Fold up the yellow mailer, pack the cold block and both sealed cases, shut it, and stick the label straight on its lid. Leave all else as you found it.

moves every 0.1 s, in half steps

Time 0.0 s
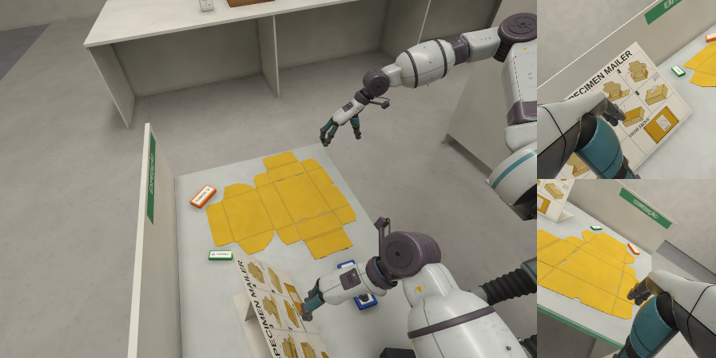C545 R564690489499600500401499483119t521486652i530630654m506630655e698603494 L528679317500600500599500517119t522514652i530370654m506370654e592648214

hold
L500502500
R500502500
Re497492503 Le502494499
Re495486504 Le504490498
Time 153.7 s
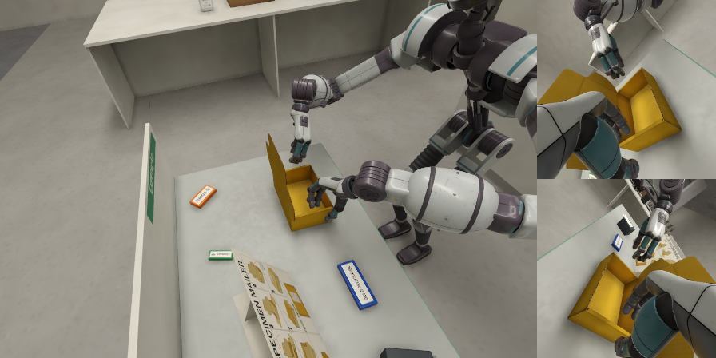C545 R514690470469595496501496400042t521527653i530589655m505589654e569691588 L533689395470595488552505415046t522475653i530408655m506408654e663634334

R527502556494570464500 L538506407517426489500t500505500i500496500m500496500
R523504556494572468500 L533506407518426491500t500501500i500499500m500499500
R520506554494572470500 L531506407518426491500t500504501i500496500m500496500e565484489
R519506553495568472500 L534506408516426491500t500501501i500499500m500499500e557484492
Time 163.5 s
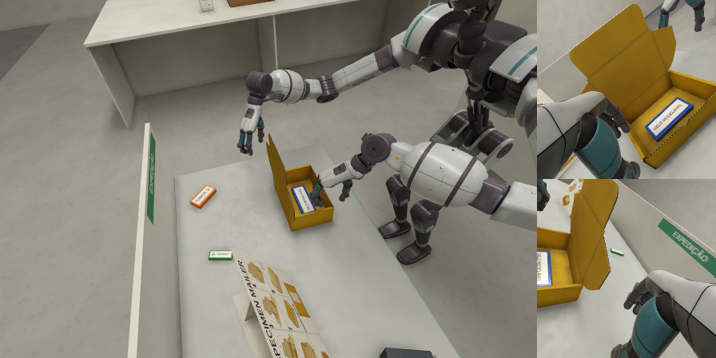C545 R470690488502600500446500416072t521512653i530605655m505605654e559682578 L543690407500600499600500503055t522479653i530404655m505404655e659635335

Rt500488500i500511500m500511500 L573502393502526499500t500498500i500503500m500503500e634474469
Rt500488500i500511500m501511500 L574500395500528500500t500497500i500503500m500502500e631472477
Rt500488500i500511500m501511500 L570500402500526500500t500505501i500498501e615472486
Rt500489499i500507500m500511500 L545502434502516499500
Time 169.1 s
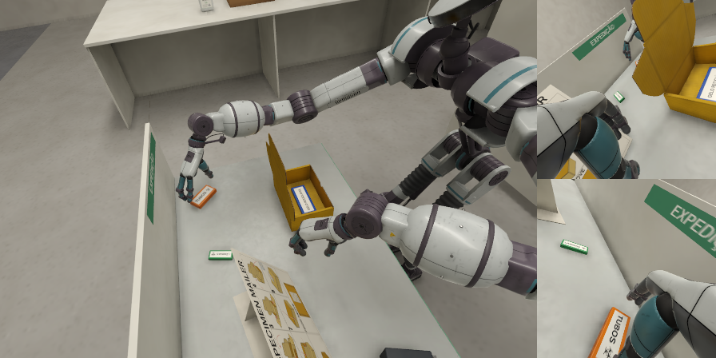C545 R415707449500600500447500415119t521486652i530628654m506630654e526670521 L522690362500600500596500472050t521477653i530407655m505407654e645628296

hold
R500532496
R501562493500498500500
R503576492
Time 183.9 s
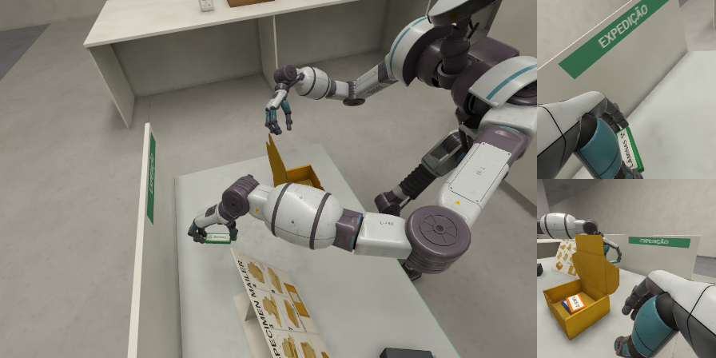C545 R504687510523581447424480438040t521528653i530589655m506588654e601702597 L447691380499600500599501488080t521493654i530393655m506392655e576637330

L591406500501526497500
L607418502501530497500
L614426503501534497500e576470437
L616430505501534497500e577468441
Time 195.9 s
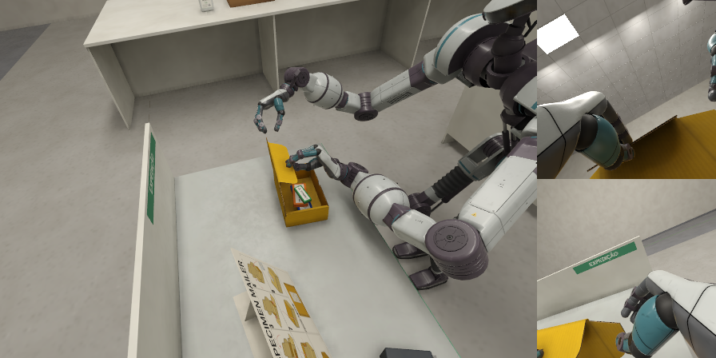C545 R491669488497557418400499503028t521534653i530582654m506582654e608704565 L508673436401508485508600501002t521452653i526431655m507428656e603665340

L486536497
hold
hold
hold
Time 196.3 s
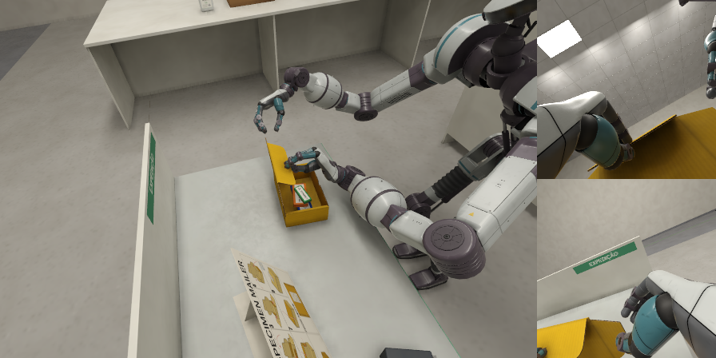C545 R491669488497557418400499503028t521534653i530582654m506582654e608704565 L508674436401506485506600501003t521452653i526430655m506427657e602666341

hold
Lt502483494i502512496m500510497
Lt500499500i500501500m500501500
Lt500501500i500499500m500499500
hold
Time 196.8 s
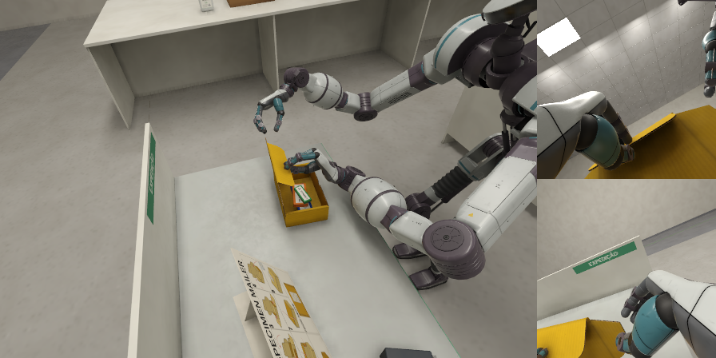C545 R490669488497557418400499503028t521534653i530582654m506582654e608704565 L508676436401508485508600501008t521454654i526427656m506424658e603666341

Lt500500499i500501499m500501499
L499504498t500500499i500501499m500501499
Lt500504499i499498499m500498498
Lt500508500i501495499m500496498
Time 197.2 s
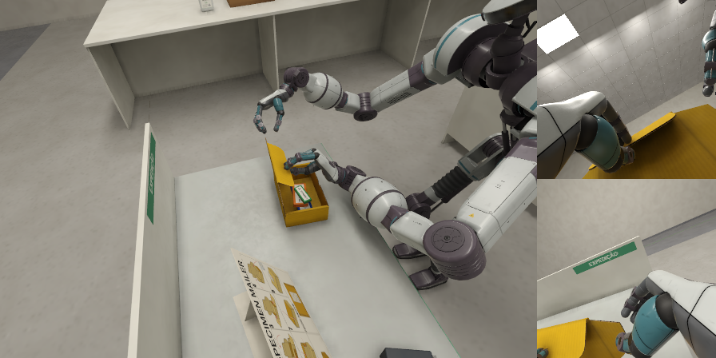C545 R490669488497557418400499503028t521534653i530582654m506582654e608704565 L508676436402510486510600502011t521455653i525425655m506422657e603666340

Lt500507500i503495499m500497497
Lt500504500i503497499m499499497
L521502498502500495500t501502500i503498499m499500497
L559500497508498484500t501502500i503497499m499499498e521504476
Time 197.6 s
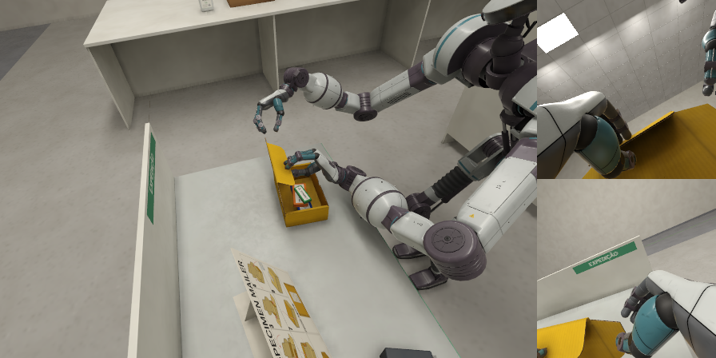C545 R490669488497557418400499503028t521534653i530582654m506582654e608704565 L509676436402511486511599502023t521462653i528419654m506418654e603666340

L572494486517496467500t500503500i504497499m500499499e529498465
L546482469525496451500t500502500e529484456
R500500500 L514474455532494440500t500496500i500499501m500499501e526470453
L499474451534494434500t501493499i498502501m500500501e521462455
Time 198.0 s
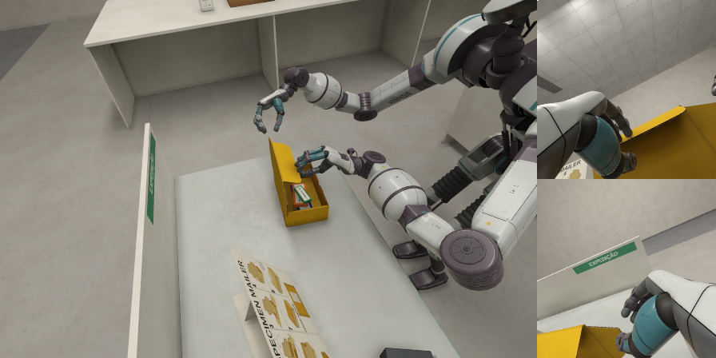C545 R490669488497557418400499503028t521534653i530582654m506582654e608704565 L519675430410543487540590518027t521464653i532416653m506416653e609664332

L495476450534494434500e518454458
L494480448534496434500e519452458
L491478441537498437500t500499500m500501500e528448452
L487482432542502440500t499503500e543448441
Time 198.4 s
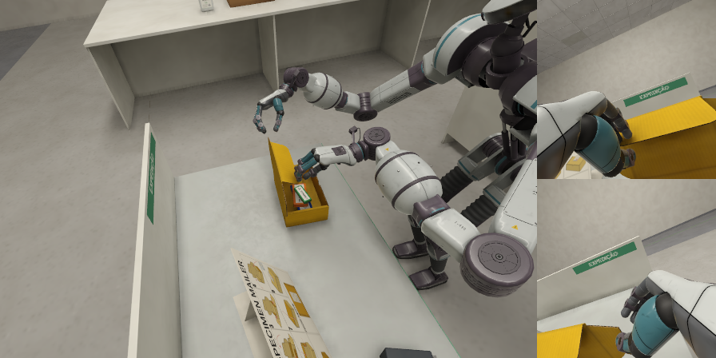C545 R490669488497557418400499503028t521534653i530582654m506582654e608704565 L519672421438578500573557538020t522458652i530419654m506417654e614654323

L478486418548508448500t499507501i500499500m500501501e566452428
L469490407556516458500t499508501e591460420
L462496397562520473500i500498501e611472418
L457498394567524490500e616484429
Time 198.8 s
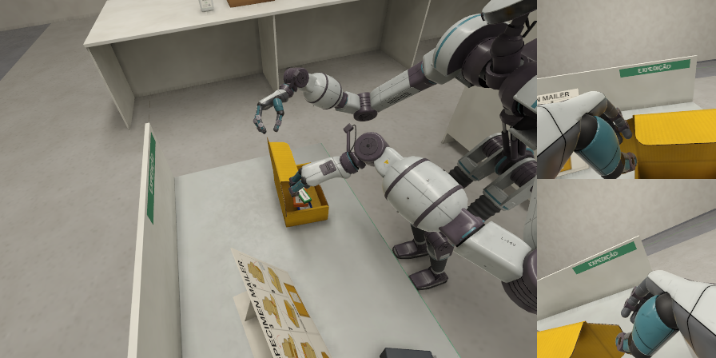C545 R490669488497557418400499503028t521534653i530582654m506582654e608704565 L515670405466587536588517543027t521465653i530418654m506418655e630646308

L458502401563522500500t500501500e602492443
L462504412556518505500e577496462
L465504426548516506500e551498477
L471506439539512506500e534508488
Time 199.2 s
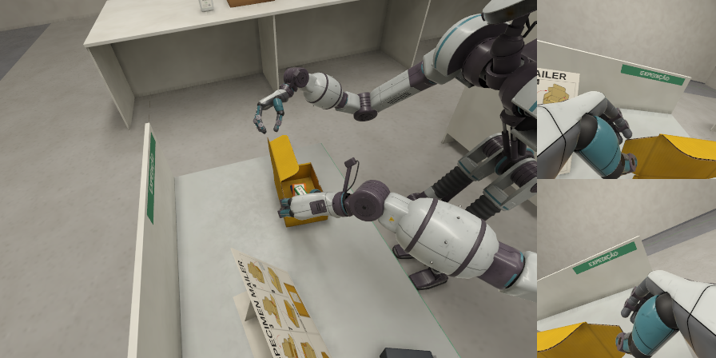C545 R490669488497557418400499503028t521534653i530582654m506582654e608704565 L508669390473566570594503534028t521466653i530418655m506418655e646645300

L480506461525506503500
hold
hold
hold
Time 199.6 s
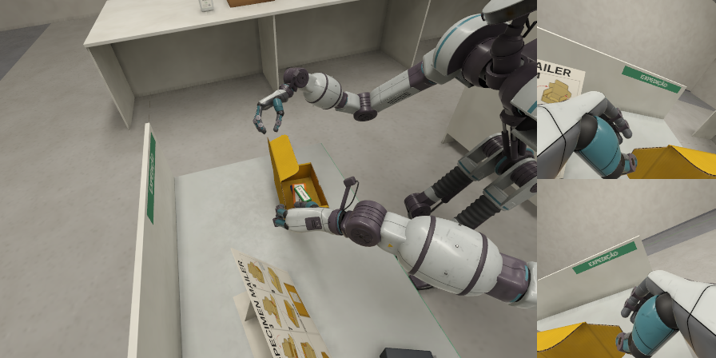C545 R490669488497557418400499503028t521534653i530582654m506582654e608704565 L505669385474557578595500531028t521466653i530418655m506418655e648646299

hold
hold
L501502497
L503502497
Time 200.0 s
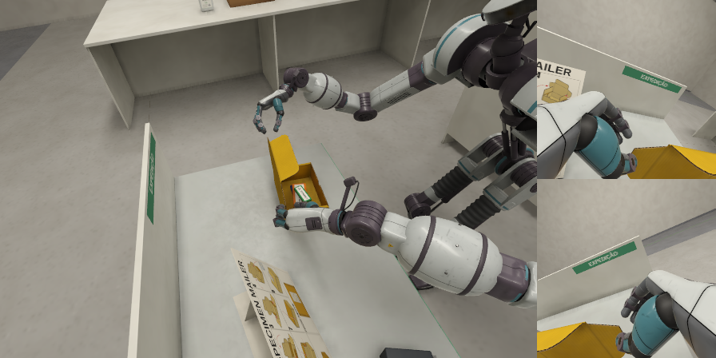C545 R490669488497557418400499503028t521534653i530582654m506582654e608704565 L505669385474557578595500532028t521466653i530418655m506418655e648646299

hold
hold
hold
R497510486 L494508511
R496518474502500499500 L487516522
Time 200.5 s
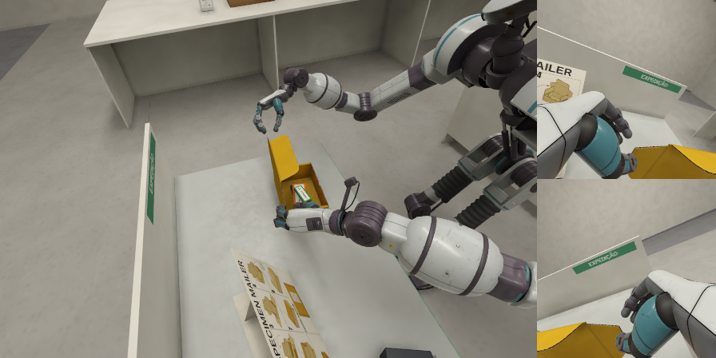C545 R490670488497557418400499503028t521534653i530582654m506582654e608704565 L505669385474557578595501532028t521466653i530418655m506418655e648646299

R493526466 L484524530
R493524466 L484522530
R495524465499500498500 L487522531
R496520469t500501500m500499500 L488518529t500499500i500503500m500502500
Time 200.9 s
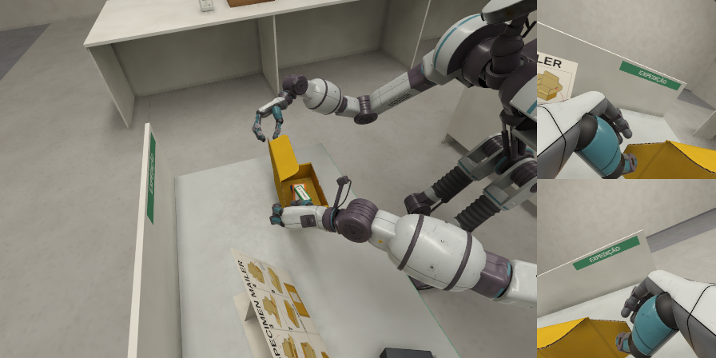C545 R489675481498557418400500502028t521534653i530582654m506582654e607706561 L502674391474557578595500532028t521466653i530418655m506418655e643650302

R496514480t500505500i500496500m500495500 L492514518t500495500i500506500m500505500
Li500506500m500505500
Rt500504500i500496500m500495500 Lt500496500i500506500m500505500
Rt500504500i500496500m500495500 L501498502t500496500i500506500m500505500
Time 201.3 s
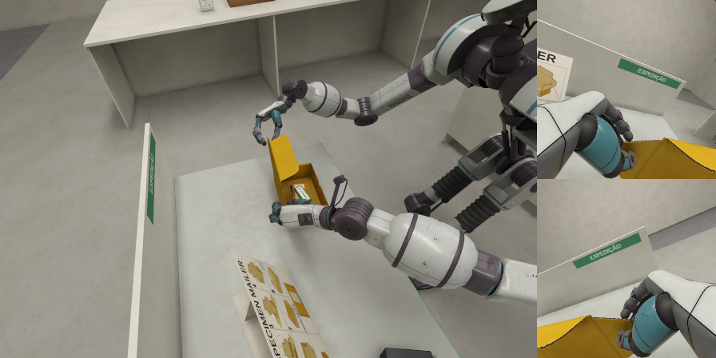C545 R488677478498557418400500502019t522538653i530578654m506577654e607706559 L501676394474557578595500532017t521461653i530424655m506423655e641652304

Ri500496500m500495500 L501500502499500498500t500496500i500506500m500505500
Rt500504500i500496500m500495500 Lt500496500i500507500m500505500
R500502500t500504500i500496500m500495500 Lt500496500i500507500m500506500
Rt500504500i500496500m500495500 Lt500496500i500506499m500506500
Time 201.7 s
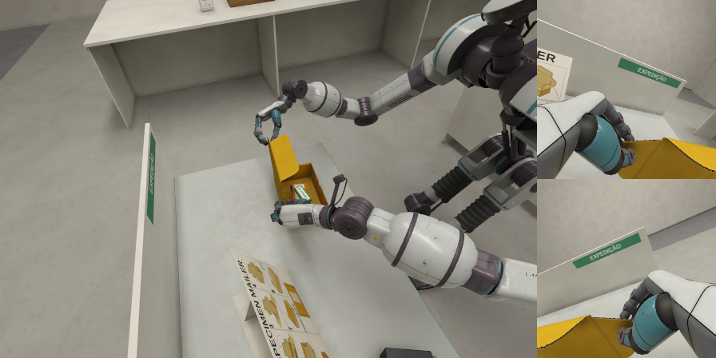C545 R488677478498557418400500503009t522543653i530574654m506571654e607706559 L501676394474558578595500532006t522457653i530432655m506429655e641652304

Rt500504500i500496500m500495500 Lt500496500i500504499m500506500
Rt500504500i500496500m500495500 Lt500499499m500501499
Rt500504500i500496500m500501500 Lt500496499i500504499
Rt500499500i500495500m500501499 Lt501492497i499506498m500501498
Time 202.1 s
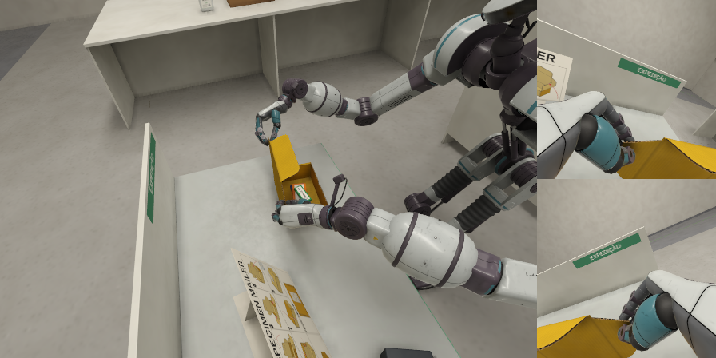C545 R488677478498557418400500503002t522546654i530569655m506568655e607706559 L501676394474558578595500532001t521456653i530435655m506432654e641652304

Ri500495500m500501499 Lt501491498m500502499
Rt500503499i500499499m500495499 Lt501491497i499506498m500503499
Rt500509498i500498498m500495499 Li500506498
R502500499500502500500t501511497i500497498m500495499 L502500499500498500500
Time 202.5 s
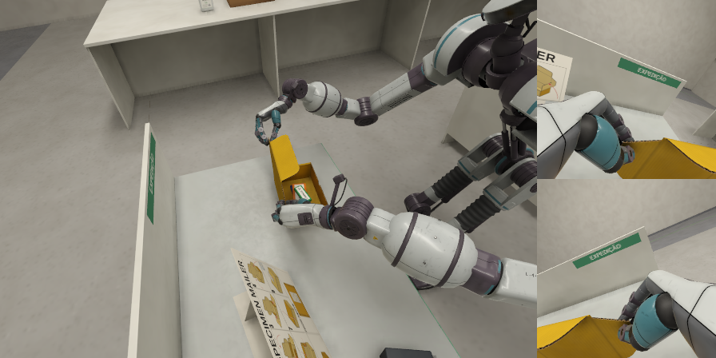C545 R488677478498557418400500503000t522546653i530566654m506567655e607707559 L501676394474558578595500532000t521454653i529436655m505433654e641652304

R514500498500514500500 L517500504500484500500e517522500
R530500499500528500500m500495498 L532500511500470500500e529548503
R542500496500538500500i500496498 L543500515500462500500e532560509
R549500489500546500500 L545500525500454500500e516568519
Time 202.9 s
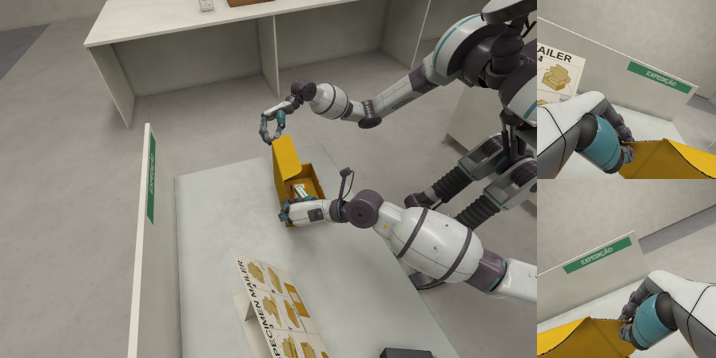C545 R492677479485558420402500519000t521547653i530566654m505568655e613711558 L506676395462558572588499547000t521454653i530436655m505433654e646659304

R552500479500554500500 L545500536500446500500e496574534
R554502467500560500500 L541502548500440500500e470582553
R549500456500560500500 L533500556500440500500e444584575
R540500449500554500500 L525502561500446500500e428578588
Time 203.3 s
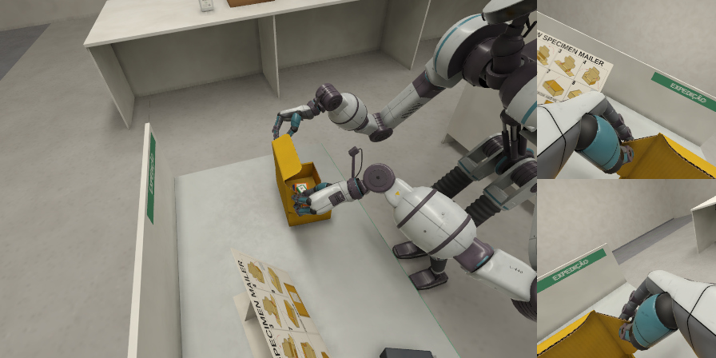C545 R502676475455557431416500555000t521548653i530568654m505566655e623723542 L513675401437557553564499577000t520453652i530434655m505434654e642673313

R530502447502544499500e505524401 L515502563498454501500e423568592
R522502442502534499500i499495499e486506439 L505502565498466501500e422552590
R516504439500524500500e475494471 L498506565498476501500e432542582
R526518457499514507500e511506500 L513518553499486507500e471534551
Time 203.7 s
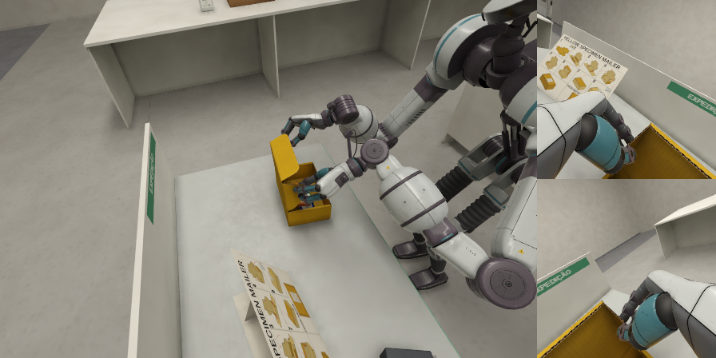C545 R506676466438557446434499575002t524546654i529572655m505565654e623725528 L515675411425556534541500591003t524456653i530430656m506435653e628684329

R543534478498504516500e561522523 L535534538497496514500t497490497i500513496
R555552493496498523500t496511497i500490497m501498499e602534538 L551552525496502521500
R555562497495496526500e618534545 L553564519495504524500t498488497
R546574501495494526500e623528547 L546576513495506526500
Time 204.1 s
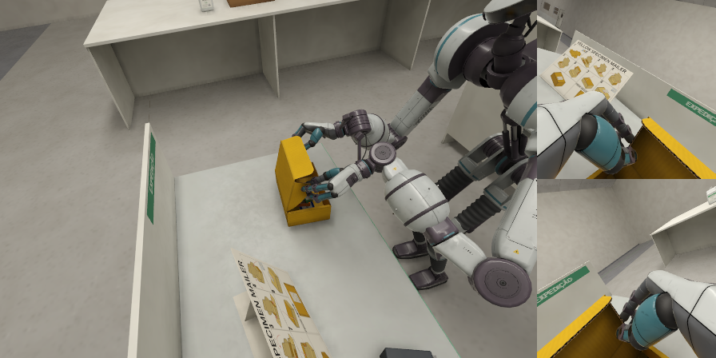C545 R516683465428546447437491578004t524545654i529574656m506566654e639731534 L524681415416546530537508593006t524458654i531427657m506435653e635691330

R537578506497494525500e621518544 L537580506495506526500
R529574508496496523500e608512536 L530576501495504524500
R523564508498496520500 L525566498495504519500
R512544504499496513500 L513546501498504512500
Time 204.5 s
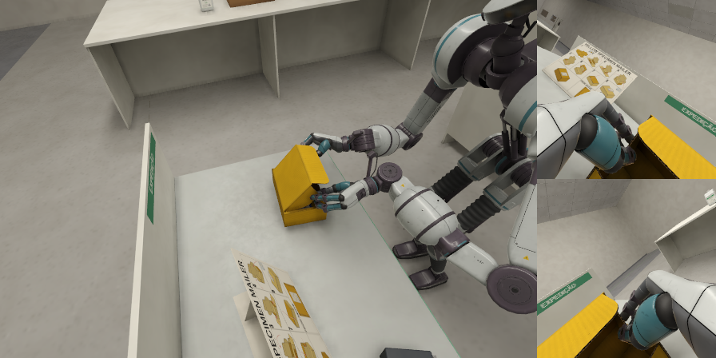C545 R522695467422532446439483577004t521545654i530574656m506565654e660734541 L531694414410532529536517592004t522457654i531429657m506435653e648697328

R504522498 L503522503
R500506496498498501500
hold
Lt502489497i498514495
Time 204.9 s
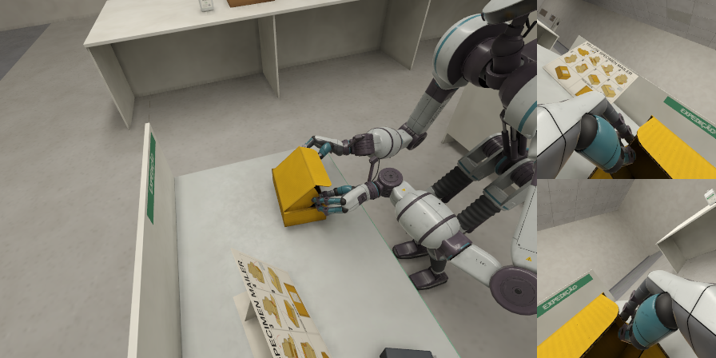C545 R522697468422529445439482577003t521546654i530574656m506565654e664734541 L531696414409529530536518592004t522457654i531429657m506435653e650698328

Lt501494498i499508498
Lt500499500i500501500
Lt500501500i501499500m500499500
hold
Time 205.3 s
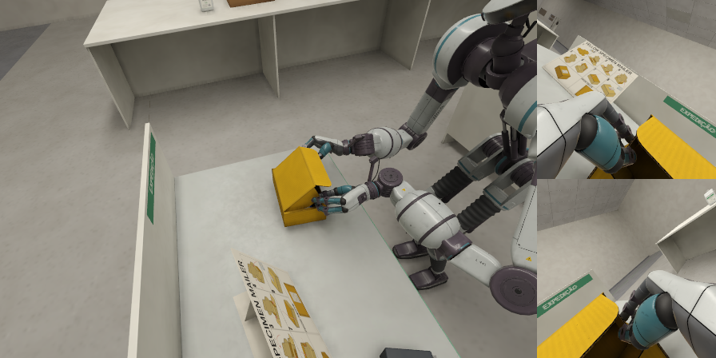C545 R522697468422529445439482577003t521546654i530574656m506565654e664734541 L531696415409529530536517592007t522458654i531427657m506435653e650698328

Lt500501499i500499499m500498500
L498504501t500501500m500498500
Lt500504499i500496499m500495500
Rt501510497 Lt499507500i499492498m500490501
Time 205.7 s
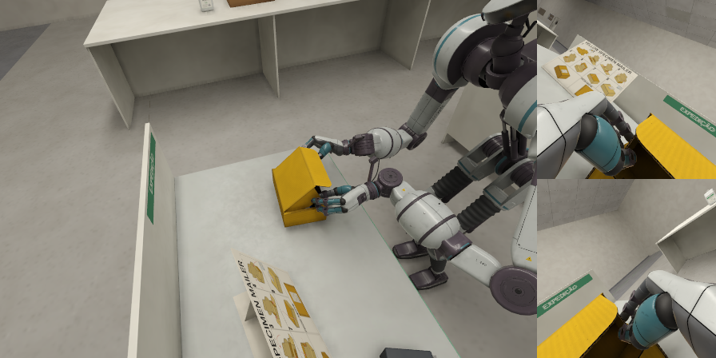C545 R522698468422529445439482577003t521546654i530573656m506566654e664734541 L531696415409530530536518591013t522461653i531423656m506431653e650698328

Lt499507499i499490497m500489501
Ri500489496 Lt500504500i498493497m500491501
Lt500499500
Li499501499
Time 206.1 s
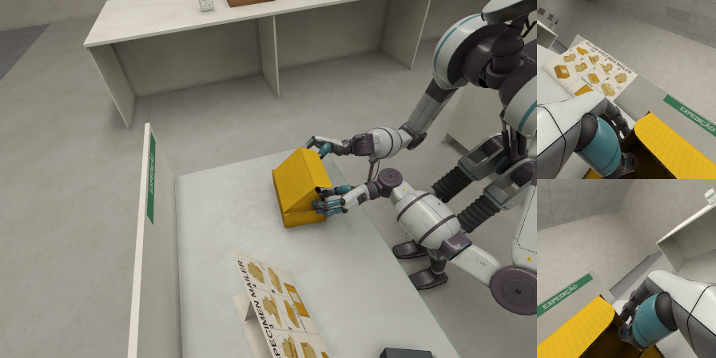C545 R522698468422530445439482577002t521546654i530572655m506566654e664734541 L531697415410530530537518591027t521465653i529415653m506420654e650698328

Li500503500
Li500504500
Li500505501
Li500505501
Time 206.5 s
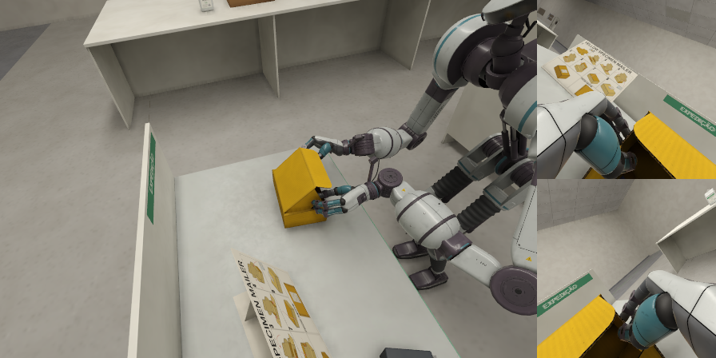C545 R522698468422530445439482577002t522546654i530572655m506566654e664734541 L531697415410530530537518591025t521464653i529417654m506420654e650698328

Li501505500
Li501504500
L505500502t500501500i501502500m500498500
L517500504
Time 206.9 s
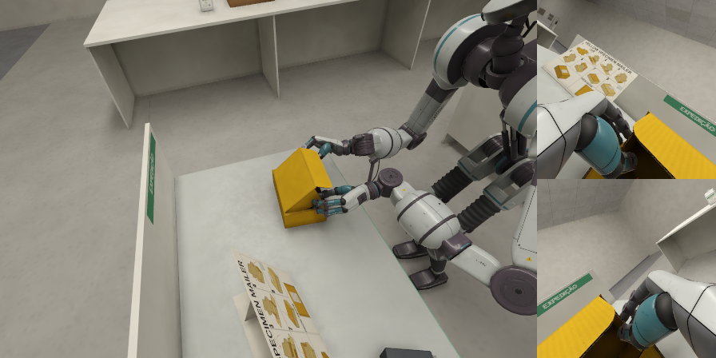C545 R522698468422530445439482577001t522547654i530572655m506566654e664734541 L532697415410530530537517591025t521464653i530419655m506419654e650698328

L531500507t500502500
L542500509i500501499e517502495
L547494494t500502500i499500499m500499500e524490479
L543488457497502499500e538464450
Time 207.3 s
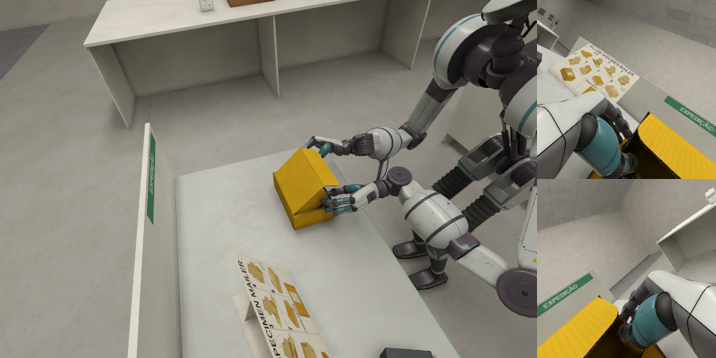C545 R522698467422530445438482577000t522548653i530571655m506565654e664734541 L540696414410530530537518591028t521466653i530418654m505418654e654698326

Ri499488496 L530470430492510490500t500502500i499498500m500497500e544424417
L506444424483526474500t500502500i500498500e532372392
Ri499490497 L487424436476540462500t500503500i500496500m500497500e516340390
L478422451474544457500e504336408
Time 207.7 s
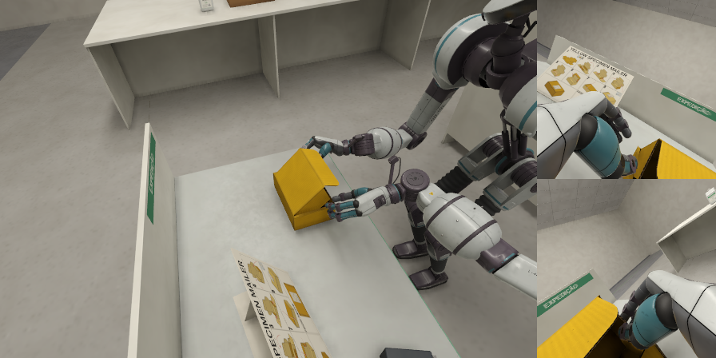C545 R523698467422530445438482577000t522548653i529570655m506565654e664734541 L542686401424550541556520580033t521469653i529416654m505415654e660676308

L475426465474542457500e496352431
L472430479474542457500t500503500i500497500m500497500
L471436492474542457500t501500500i500500501m501500500
L466442512475544454500t500503500i500497500m500497500e437438500
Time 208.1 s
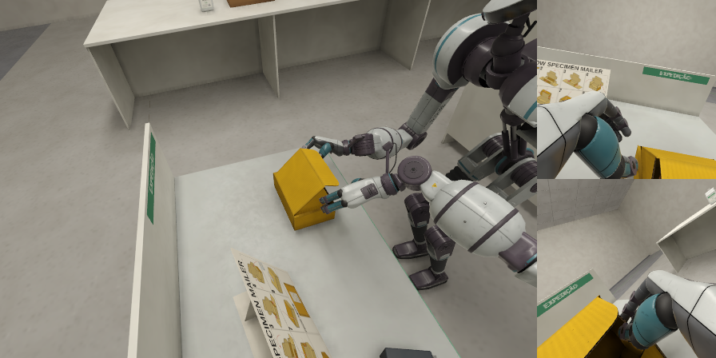C545 R523698467422530445438482577000t522548653i529570655m506565654e664734541 L538675398455576547581512558037t521471653i529413655m506413654e656652298

L460446534472548453500t501500500i501500500m500500501e399464528
L453452560471552449500t500504500i501496500m500496500
L450456579469552450500t500501500i500498500m500498500
L454472599474544457500t500504500i500497500m500497500
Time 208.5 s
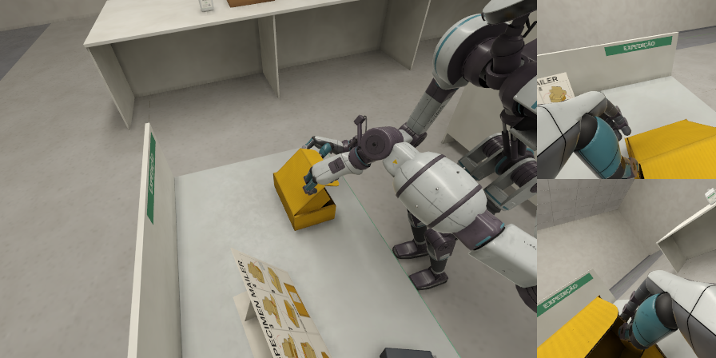C545 R523698467422530445439482577000t522548653i529570655m506565654e664734541 L531667410499593537596490526042t521473653i530410654m506410655e632645307

L459492616479534465500t500501500i500499500m500499500e348478603
L462512625487522479500t500504500i500497500m500497500e374492603
L467524626493510492500t500506500i500494500m500494500e402508594
L479526593t500509500i500491500m500491500e439514568
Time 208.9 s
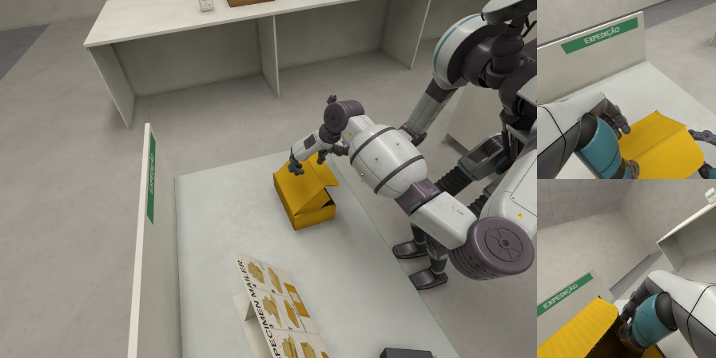C545 R522698467422530445439482577000t522547653i529570655m506565654e664734541 L524669434516594529597479514052t521478653i530406654m506405655e605643327

L491516547t500511500i500490500m500490500e472508533
Ri500490496m499500500 L499504507501498502500t500510500i500491500m500491500
hold
Ri500492497
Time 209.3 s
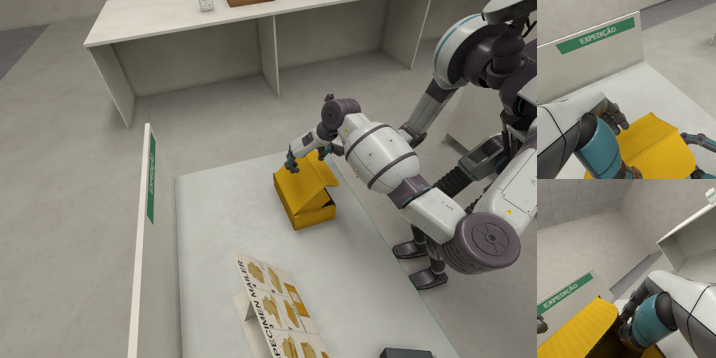C545 R523698467422530445438482577000t522547653i529570655m505565654e664734541 L524670437516595529597480515073t521489653i530396655m506395655e602644331

Rt500508497m500498499 L498500501
hold
L498498501
Ri500490497
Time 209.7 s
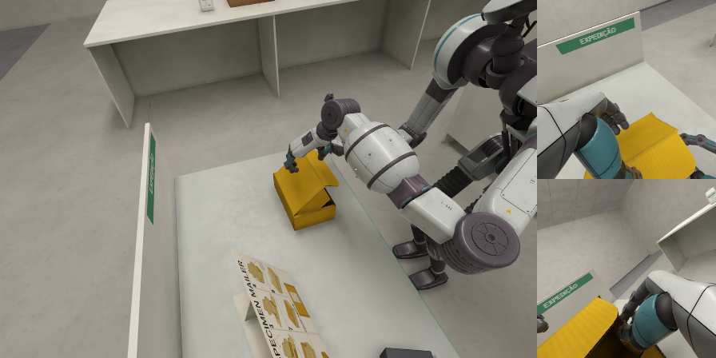C545 R522698467422530445438482577000t522547653i530570655m505564653e664734541 L523670437515595529597480515074t521489653i530395654m506395655e602644331

hold
hold
Ri500492497 L512520497500494504500t500499500i500501500m500501500
L523538493499486507500t500498500i500502500m500502500
L530552490499482507500
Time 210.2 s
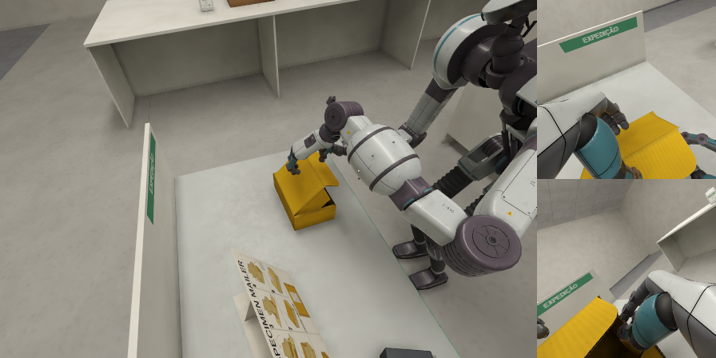C545 R522698467422530444438482577000t522547653i530570655m506563653e664734541 L525674437512595529596482519072t521488653i530396654m506396655e603646329

Rt499506498i499494498 L527544491499482509500
Rt500502499i500498499 L517532495
Rt500499500i501500500m500501500 L508512499499496503500
Ri500501500 Lm500501500
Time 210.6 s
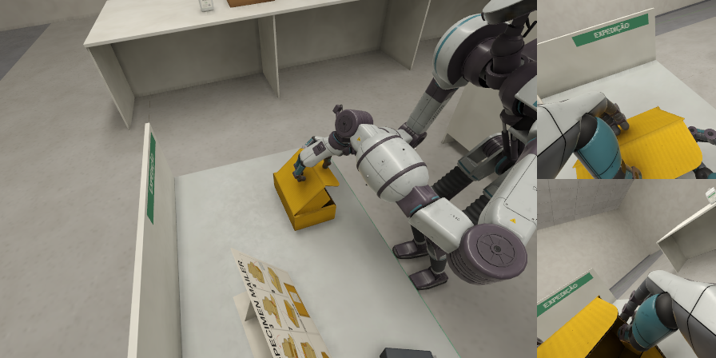C545 R522698467422530445438482577001t522546653i530570655m506563653e664734541 L529680436505595529595486527070t521487653i530397654m506396655e607650327

Rt500499500i500501500m500502500
Rt500499500m500502500
Rt500497500i500503500m500503500
Rt500494500i500507500m500509501 Lm499502500
Rt499491500i500510499m500513501
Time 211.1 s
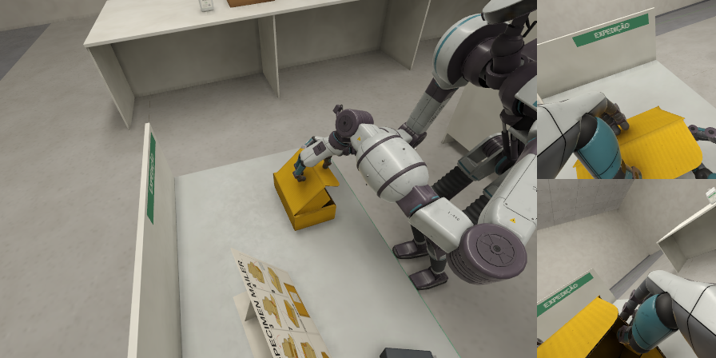C545 R522698467422530444438482576008t522542653i530574655m506568653e664734541 L529680436505596529595487527070t521487653i530397654m506396655e607650328

Rt499494500i500506500m500511501 Lm499503500
hold
hold
Rt500499500m500502500
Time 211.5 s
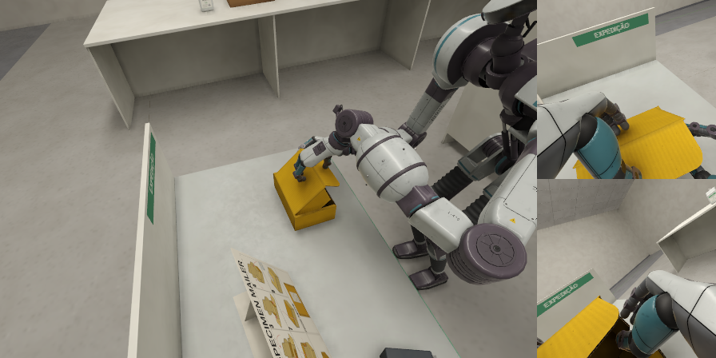C545 R522698467422530444438482576023t521536653i530580655m505579654e664734541 L529680436505596529595486527070t521487653i530397654m506397655e607650328

R512500502t500498500i500501500m500502500
R526500505t500499500i500500499
R539500510t500498500i500501500m500502500e533498517
R542496519i500501500
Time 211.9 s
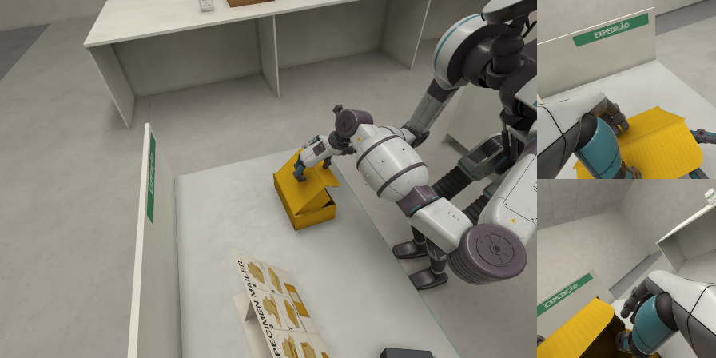C545 R528698469422530444438482576026t521535653i530581655m505581654e668734543 L529680435505596529595486527070t521487653i530397654m506397655e607650328

R530492548502498499500t500498500i500502500
R509484576503496497500m500501500 Lm500503500
R482476589511484489500e468452623
R465470583518472482500e434432646
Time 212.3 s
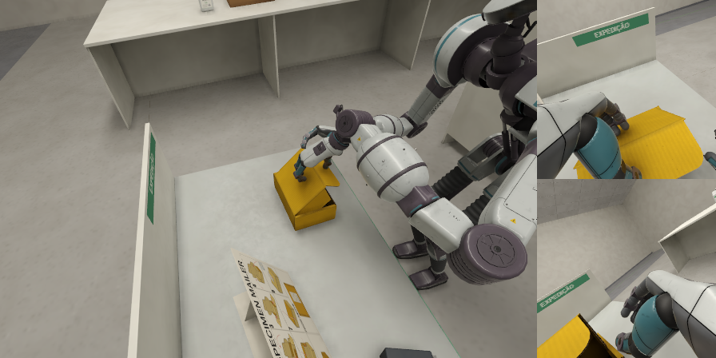C545 R529695483428536441432481571028t521533653i530582654m505583654e670729558 L529680435505596529595486527070t521487653i530397654m506398655e607650328

R455464575523462476500e414412654
R452466569525460472500e406398646
R453464565527458472500e404384636 Lm500501500
R460468555523464478500e419394609
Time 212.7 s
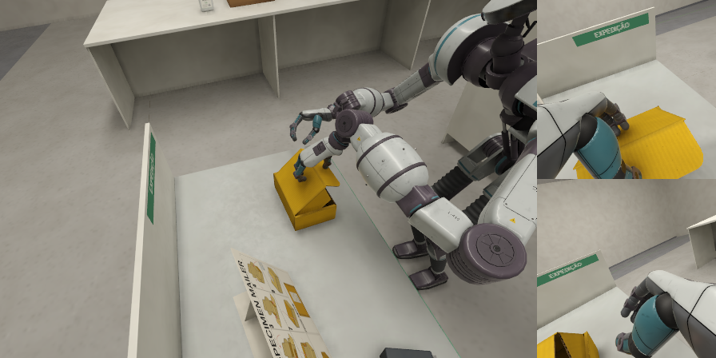C545 R520689495454558433413485547029t521533653i530582654m505583654e652710586 L529680435505596529595486527069t521487653i530397654m506398655e606650328

R476476531512478487500e453434560
hold
R500498500502500499500
Lm500500499
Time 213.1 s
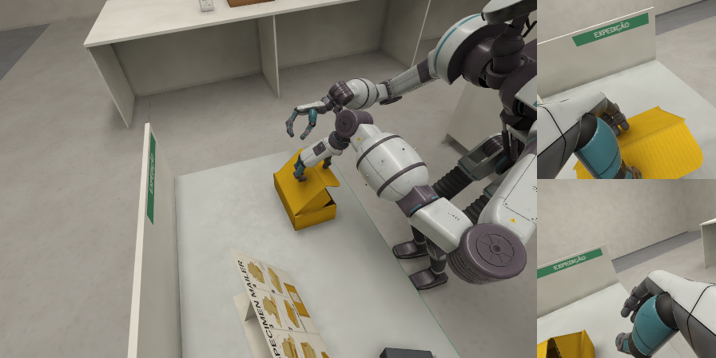C545 R519687498460562432410486541029t521533653i530582654m505583654e646702594 L529680435505596529595486527069t521487653i530397654m506398655e606650328

hold
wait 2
Lm501500501
R501498497 L501500497
hold
